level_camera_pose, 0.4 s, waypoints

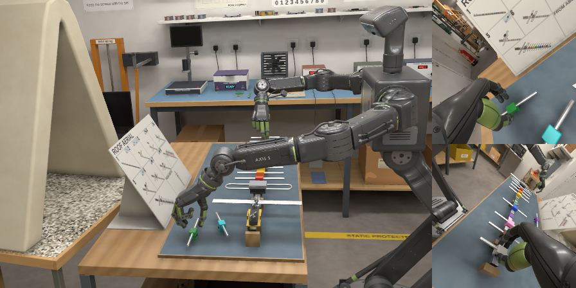R 187 606 1929, 3 100 -1, -16 -1 -99, 14, tips 15 33 124, 23 62 125, 6 63 125, -10 43 56, -22 42 51. L -102 622 1180, 1 100 0, 99 0 -16, 32, tips 14 -23 125, 24 -70 126, 6 -71 126, -10 -41 66, -21 -39 60. Base. Camera 683, -2 31 95, 100 5 0
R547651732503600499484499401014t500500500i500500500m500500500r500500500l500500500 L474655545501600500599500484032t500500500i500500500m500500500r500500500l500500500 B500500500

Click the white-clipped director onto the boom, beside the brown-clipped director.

R547654732503600499484499401000t503525490i498487495m499489495 Ll501500500
